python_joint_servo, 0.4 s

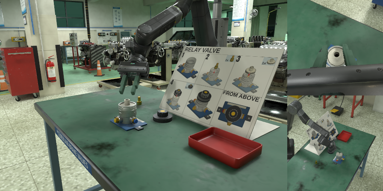R joints 32 36 79 50 30 112, 629 -303 926, 76 -2 -65, -1 -100 2, 34. Torso joints 354. Camera 1350 -21 1111, -92 -28 -26, -29 96 -3
arm.servo_j([0.557, 0.621, 1.376, 0.869, 0.529, 1.953])
arm.gripper.move(0.034)
torso.move(0.354)

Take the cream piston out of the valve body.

arm.servo_j([0.568, 0.631, 1.385, 0.948, 0.498, 1.903])
